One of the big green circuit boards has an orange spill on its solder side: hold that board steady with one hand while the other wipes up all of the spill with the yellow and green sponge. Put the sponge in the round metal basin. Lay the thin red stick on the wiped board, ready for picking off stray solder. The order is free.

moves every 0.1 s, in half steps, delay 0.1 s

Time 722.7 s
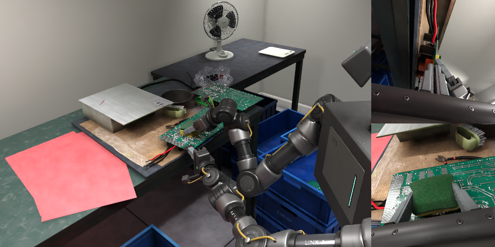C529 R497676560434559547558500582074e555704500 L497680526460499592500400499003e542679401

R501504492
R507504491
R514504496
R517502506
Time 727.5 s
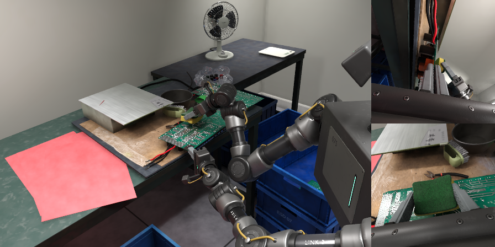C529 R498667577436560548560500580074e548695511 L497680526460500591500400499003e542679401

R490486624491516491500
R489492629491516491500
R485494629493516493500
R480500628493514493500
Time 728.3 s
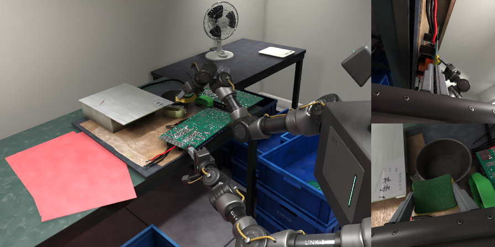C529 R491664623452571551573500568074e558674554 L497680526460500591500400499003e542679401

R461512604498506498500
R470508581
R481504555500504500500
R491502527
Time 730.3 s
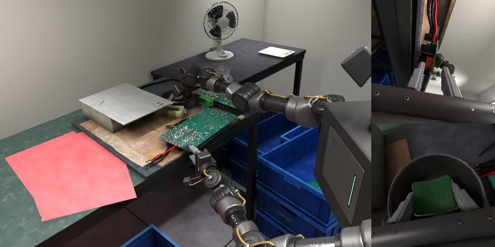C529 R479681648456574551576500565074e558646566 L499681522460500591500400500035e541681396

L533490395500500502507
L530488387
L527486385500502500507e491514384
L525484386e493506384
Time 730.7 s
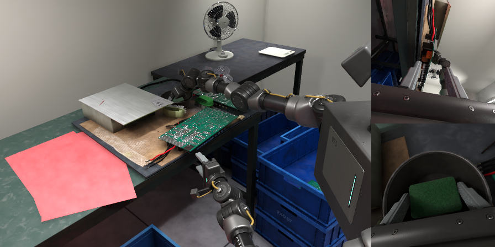C529 R478683648456574550576500565097e557644566 L505679503459500591500400500049e539687376

L525484386502500500507e499502385
L526484388
R500500500 L524484388502500500505
L523486394
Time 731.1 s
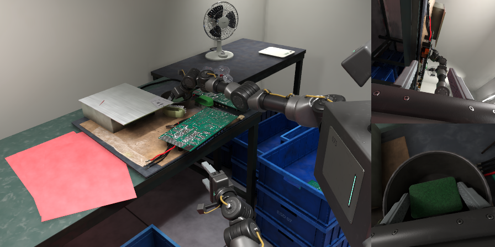C529 R478683648456574550576500565097e557644566 L510677482459500591500400500063e539688355

L520486405
L515490427
L510492452
L505496475
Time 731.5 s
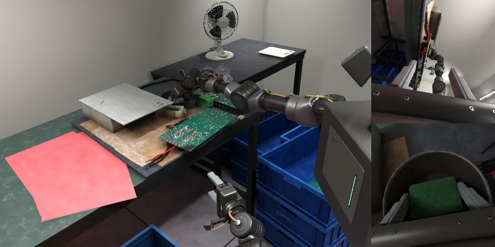C529 R478683648456574550576500565097e557644566 L514675466459500591499400500068e542687338

L501498490500500502503
hold
hold
hold
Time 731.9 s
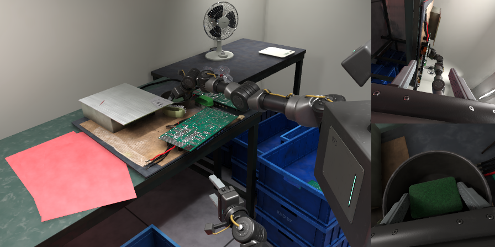C529 R478683648456574550576500565097e557644566 L514674461459500591500400500069e543687334

hold
hold
R503484496
R505470493500500502500e515510510
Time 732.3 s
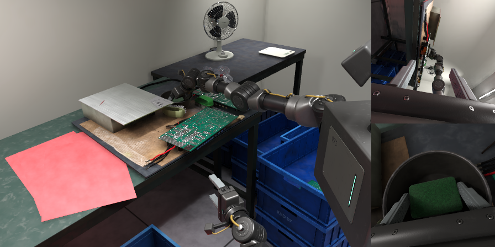C529 R478683648456574551576500565097e557644566 L514674461459499591500400500071e543687334

R512452484497506510500
R517442478497512521500 L502498500
R523438473494518531500
R522438471494520535500
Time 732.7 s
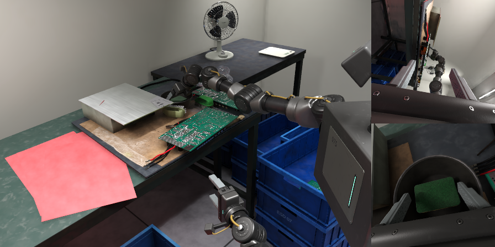C529 R480676646454572551578505563097e562650568 L514674461459499591500400500071e543687334

R520442469493522537500
R515444462493524537500
R501450445491524538500
R482458426493522537500
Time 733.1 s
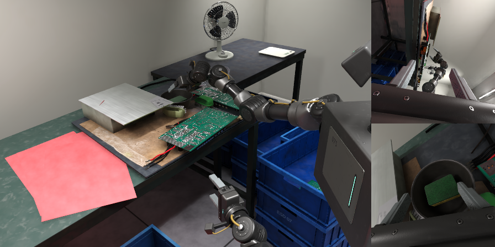C529 R484665640445562556582526551097e567663567 L514674461459499591500400500071e543687334

R460470406492520535500
R446480392494520533500e486554457
R437484387494520531500e489542465
R437486385494518531500
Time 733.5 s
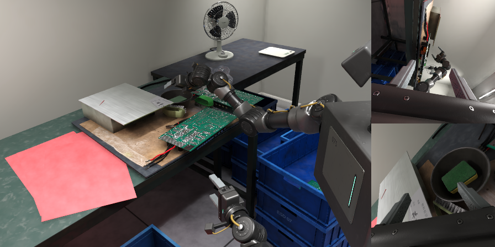C529 R478658624440552561580547538097e565674560 L514674461459499591500400500071e543687335

R437484387496518531500
R437486385496518529500
R437484385496518529500
R437486385494516529500
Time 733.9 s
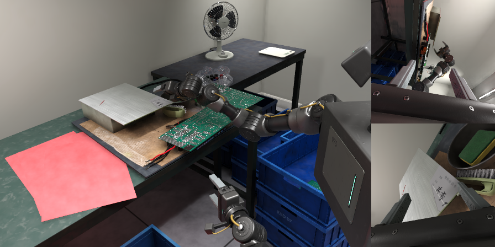C529 R467655603439542567573563527097e564676558 L514674461459499591500400500071e543687335

R437486387494516531500
R439488387496518531500
R439490387496518531500
R442492393496518531500
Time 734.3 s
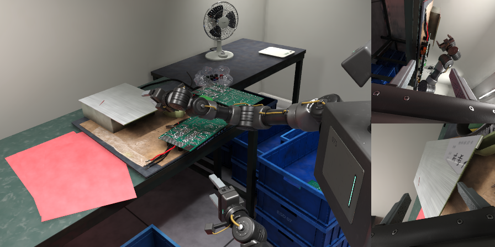C529 R455653582440533573562577516097e557665559 L514674461459499591500400500071e543687335

R448498414494520533500
R458502441494522535497
R473510477492522535500
R484516500493522537500
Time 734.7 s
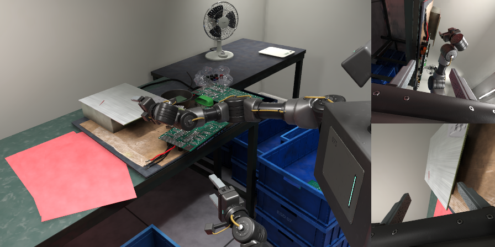C529 R445652565444523579545589506097e545652552 L514674461459499591500400499071e543687335

R492522517493522537496
R493522521495522537497
R495522523494520533500e475512461
R494520519496520531500 L500500500
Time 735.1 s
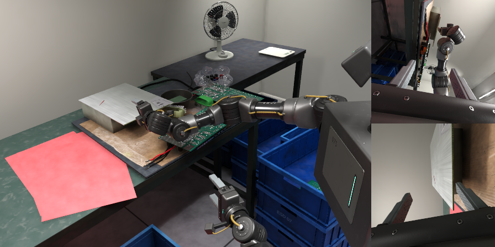C529 R443655567451514586522597497091e539649546 L514674461459499591500400500071e543687335

R498516514495514525500
R499510510498510516500
R501506506499506508500
hold
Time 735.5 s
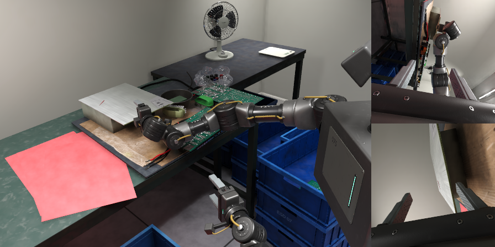C529 R442658570458509590505600492091e535652540 L514674461459499591500400500071e543687335

hold
hold
hold
R496500513
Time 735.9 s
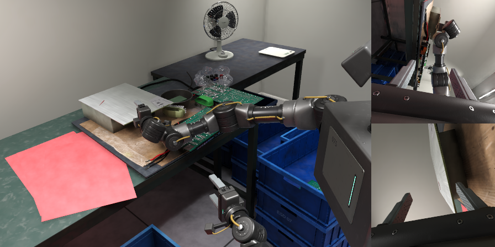C529 R442659570459509591504600492091e535652538 L514674461459499591500400500071e543687335

R489502526
R481504543
R476504549
R478504549
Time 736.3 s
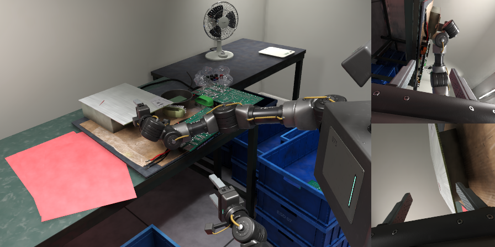C529 R440659575460509591504600492091e535654538 L514674461459499591500400500071e543687335

R483504539
R491502521
hold
hold
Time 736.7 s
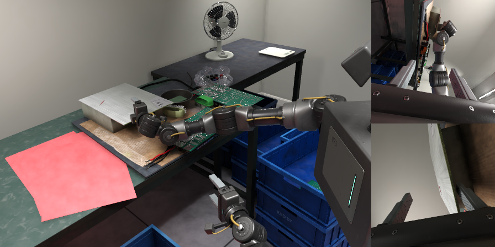C529 R437660582460509591504600492091e534655535 L514674461459499591500400500071e543687335

R500500500500498500460
R500500500500500500460
R500500500500500500460
R500498500500500500460
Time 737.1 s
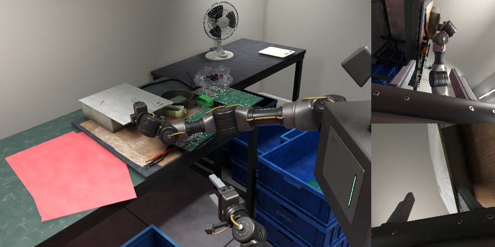C529 R437660582459509591504600492074e534655536 L514674461459499591500400500071e543687335

R500498500500500500460
R500498500500500500460
R500500500500500500469
hold
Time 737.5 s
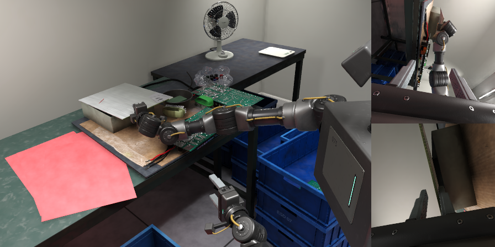C529 R437660582459509591504600492016e534655535 L514674461459499591500400500071e543687335

hold
hold
hold
hold
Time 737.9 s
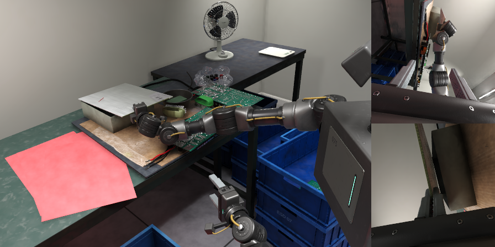C529 R437660582459509591504600492003e534655535 L514674461459499591500400500071e543687335

R502488500
R504478501
R515476506498492502500
R528482513500482502500
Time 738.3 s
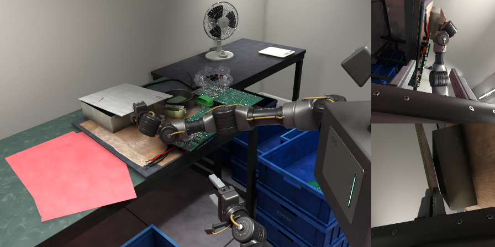C529 R437659582459509591504600492003e534654536 L514674461459500591500400500071e543687335

R543492519502474500500
R549496524502472500500
R551500524502470500500
R551500524500470502500
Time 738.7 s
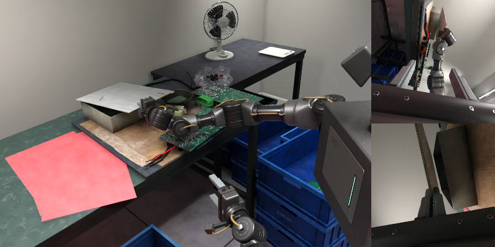C529 R444656585447510584505600492003e546656552 L514674461460500591500400500071e543687335

R550498526500470502500
R548498528502470502500
R546498530502470502500
R544498531502470502500
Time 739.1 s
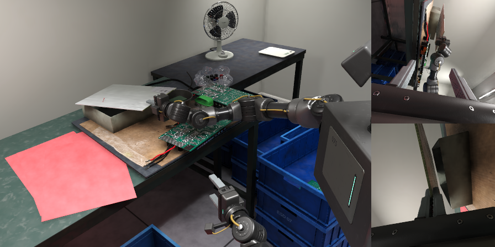C529 R452656590431509572506600493003e564659567 L514674461459499591500400500071e543687335

R542498531500470500500
R541498533500470500500
R539498533500470500500
R537498536500472502500
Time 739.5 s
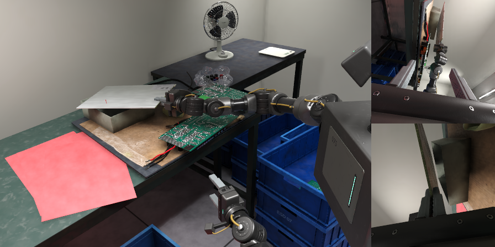C529 R460656595418509557507600495003e582656577 L514674461459499591500400500071e543687335

R533500536502472500500
R531500538502472500500
R529500539500470500500
R529498541500470502500
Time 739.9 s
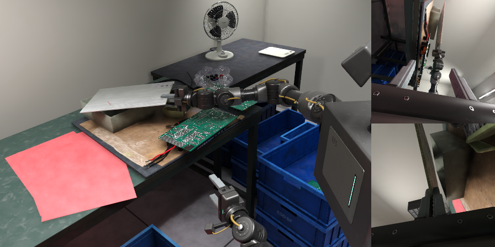C529 R467656602409509540508600497003e594647583 L514674461459499591500400500071e543687335

R527498541500472502500
R523498539500472500500
R519498540500472500500
R517498540500470500500
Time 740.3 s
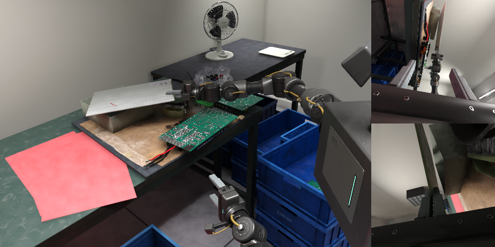C529 R472656609403509521509600498003e601641585 L514674461459499591500400500071e543687335

R516498542502472502500
R515500540500474502500
R512506533500478502500
R511510525500482502500
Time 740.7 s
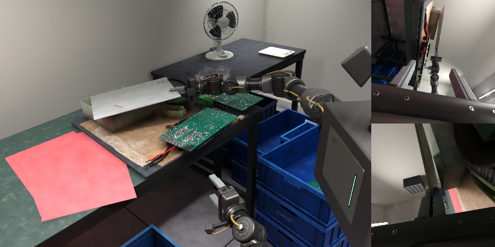C529 R475656617400509501509600500003e600641585 L514674461459500591500400500071e543687335

R506516515
R503518508500496500540
R500514500500498500540
R500506498500500500540
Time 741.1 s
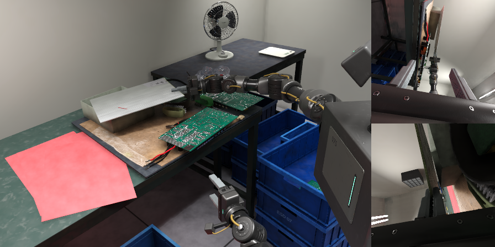C529 R476659621401509493509600501003e596644584 L514674461459500591500400500071e543687335

R500502500500500500540
R500500500500500500540
R500498500500500500540
R500498498500500500531
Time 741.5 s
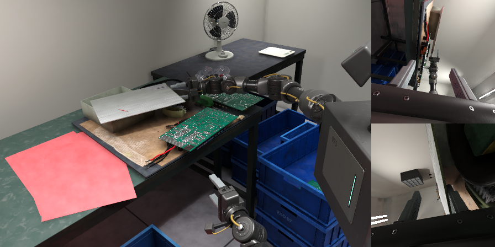C529 R476660621401509492509600501059e596644584 L514674461459499591500400500071e543687335

R500498500
hold
hold
hold
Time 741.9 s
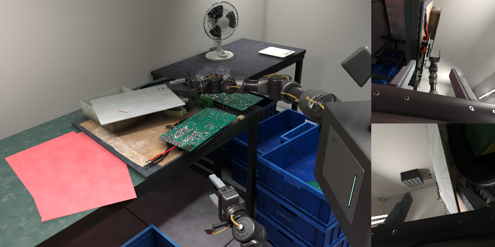C529 R476660621401509492509600501090e596644584 L514674461459499591500400500071e543687335

hold
R514498500
R531496502500500500497
R559492506502500500500
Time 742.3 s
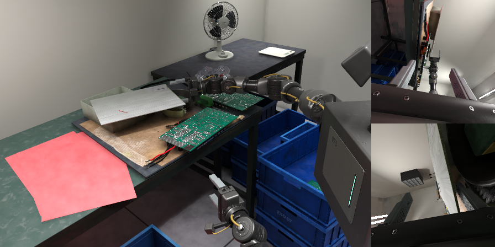C529 R477660621401509492509600501090e596644584 L514674461459499591500400500071e543687335

R575486506506500497500
R565476504517500492490
R536466499528500486480
R516460500536500483500
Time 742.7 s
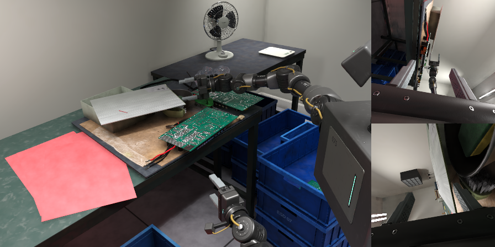C529 R488658622401512494511599505077e607634586 L515674461460499591500400500071e543687335

R508462499538500481491
R497468494538500481500
R480478482538500481495
R454490470538502481500
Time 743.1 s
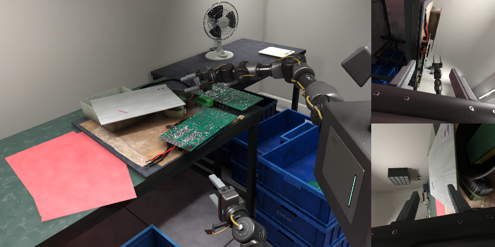C529 R490651622403524498522594528058e611624587 L514674461459499591500400500071e543687335

R436504456536502479496e439588496
R422512446536500479500e411600485
R415510438538498479495
R411510433540498479500
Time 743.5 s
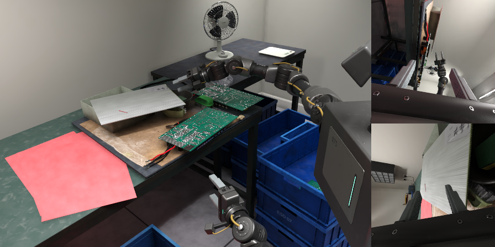C529 R480651615406534506533582548049e602636586 L514674461459500591500400500071e543687335

R411508437538500479495
R414508441538502481500
R414508443538502481496
R414510443538502481500
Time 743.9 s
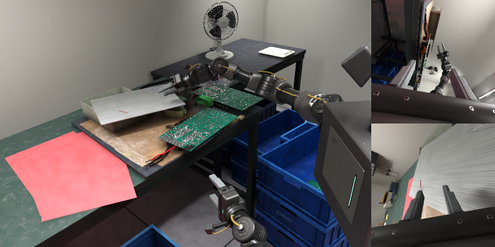C529 R463652604411544515542562566039e582643580 L514674461459499591500400500071e543687335

R414508443538500481495
R414508443538500481500
R416508446536502481497
R415514455536502481500
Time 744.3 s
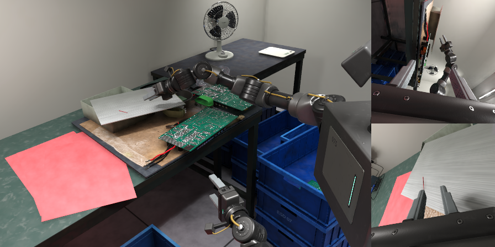C529 R447654593417549527548538579030e563643571 L514674461459499591500400500071e543687335

R419518468536502483500
R426524487534502483500
R436528506530502486500
R450526517523502489500
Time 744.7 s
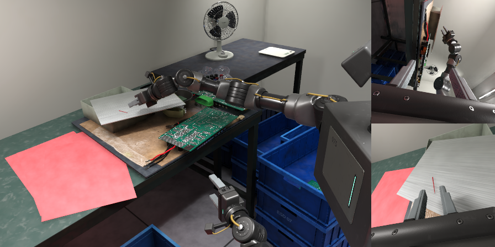C529 R432657586423551539552513584027e547639559 L514674461459499591500400500071e543687335

R466520519517500494500
R484510514
hold
hold
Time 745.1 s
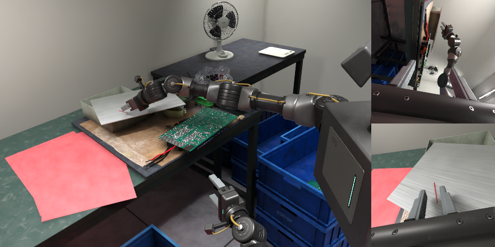C529 R425661589426550545552500585027e539636550 L514674461459499591500400499071e543687335

R502500502500502500500
hold
R500500500
hold
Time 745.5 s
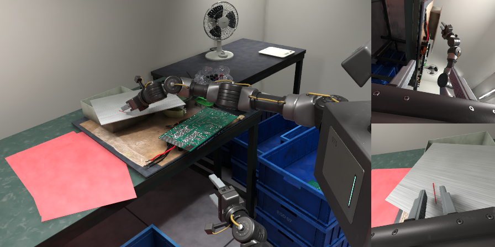C529 R425661589427550546553500585027e539636549 L514674461459499591500400500071e543687335

hold
R494510503
R489520507
R485528508
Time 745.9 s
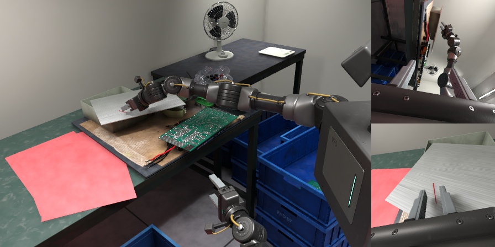C529 R424661589427550546553500585027e539636549 L514674461459499591500400500071e543687335

R489524506
R494516503
hold
hold
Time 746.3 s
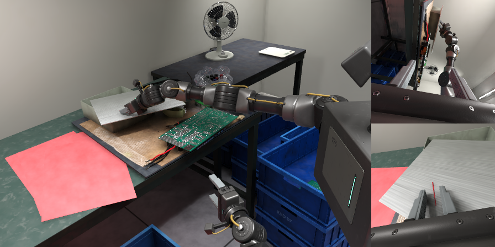C529 R422666590427550546553500585027e536636545 L514674461459499591500400500071e543687335

hold
hold
hold
hold
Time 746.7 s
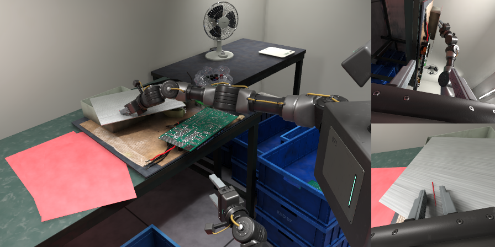C529 R422666590427550546553500585027e536636545 L514674461459499591500400500071e543687335

R500500500500500500473
hold
hold
hold
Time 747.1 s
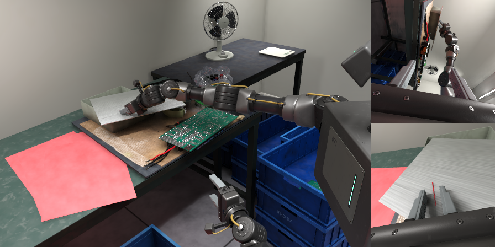C529 R422666590426550546553500585022e536636545 L514674461459499591500400500071e543687335

R500502500
hold
R500500500
R500494500
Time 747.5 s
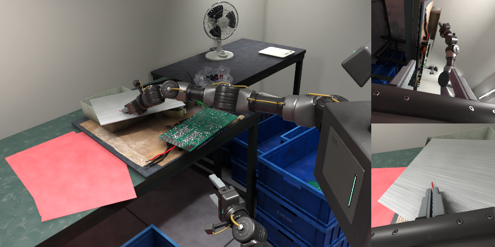C529 R422666591426550546553500585002e536636545 L515674461459499591500400500071e543687335

R502484500
R510470499
R518462498
R520466495
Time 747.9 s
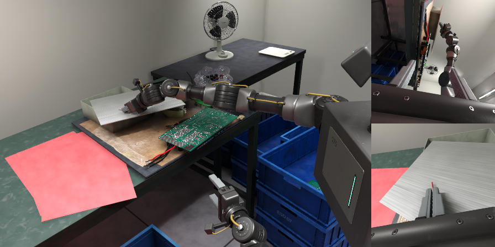C529 R423664591427550546553500585002e537635546 L514674461459499591500400500071e543687335

R516478498
R508490497
R502496500
hold
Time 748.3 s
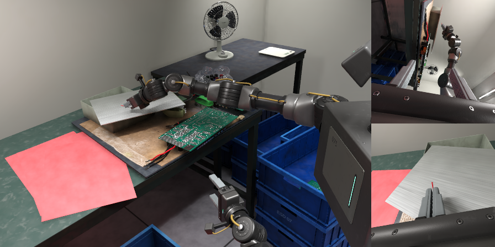C529 R426659590427550546553500585002e540635551 L514674461459499591500400500071e543687335

hold
R502500498
R514500496
R531502494
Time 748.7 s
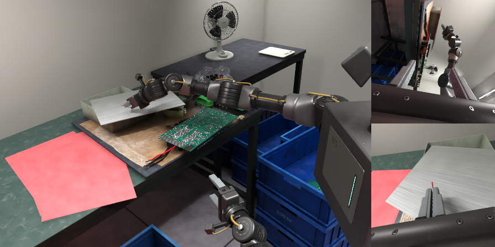C529 R426659590427550546553500585002e540635551 L514674461459499591500400500071e543687335

R561502488
R588504482
R610504478
R620504474
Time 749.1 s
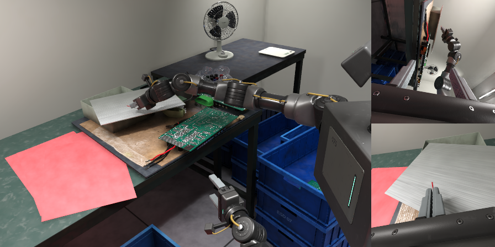C529 R433659588427550546553500585002e550640560 L514674461459499591500400500071e543687335

R624506474
R624506474
R624506474
R626506474
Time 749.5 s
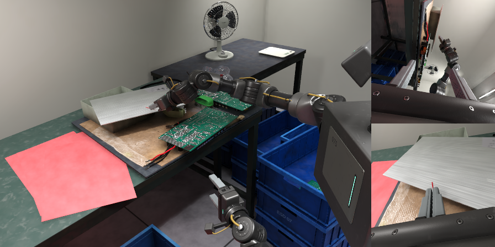C529 R458660583426549546553500585002e567644573 L514674461459499591500400500071e543687335

R624506474
R626508474
R626508474
R622516474e576454528
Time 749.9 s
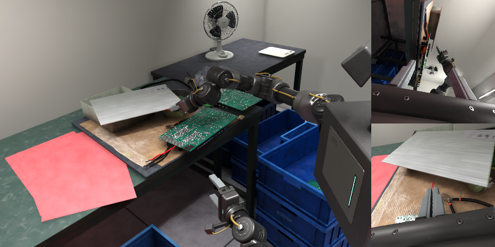C529 R481661578426549546553500585002e582641580 L514674461459499591500400500071e543687335

R612538477e580452526
R598562481
R575574484
R549570490
